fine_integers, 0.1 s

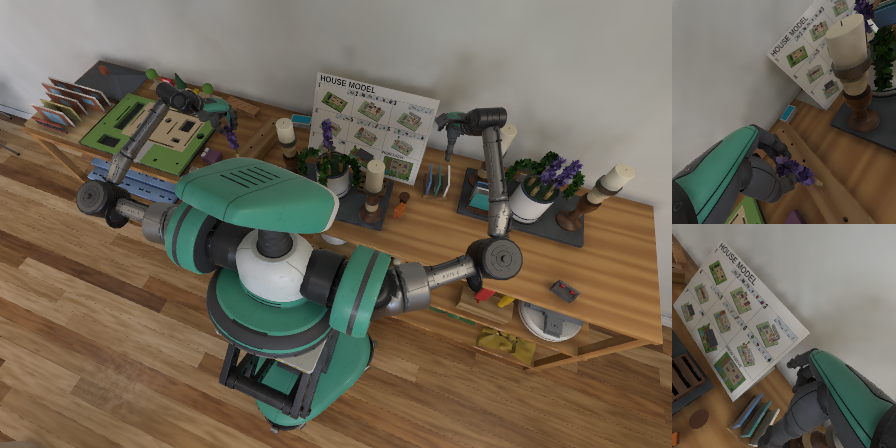R 613 -273 1031, -4 10 -99, 91 42 0, 72, tips 15 -12 123, 15 106 124, 6 43 75, -10 40 66, -21 39 60. L 455 398 999, 0 -1 -100, -94 33 0, 20, tips 17 -34 124, 23 -69 127, 3 -69 126, -10 -40 66, -22 -39 59. Base. Camera -168 -256 1815, 45 20 -87, 37 -93 -2
61307,-27276,103147,-16521,-25714,-913,7187,1522,-1219,12303,1529,10592,12362,641,4344,7474,-977,4030,6607,-2098,3923,5966,45478,39791,99890,18120,-25640,113,1975,1652,-3413,12403,2262,-6921,12659,342,-6856,12582,-973,-4048,6628,-2161,-3928,5927,0,0,0

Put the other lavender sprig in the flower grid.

61310,-27279,103144,-16527,-25728,-930,7159,1483,-1168,12280,1523,10586,12364,652,4352,7482,-987,4051,6527,-2153,3955,5898,45405,39807,100152,18120,-25640,114,354,1601,-3853,12405,2249,-6794,12632,331,-6598,12614,-978,-4082,6593,-2124,-3937,5946,1,3,-2
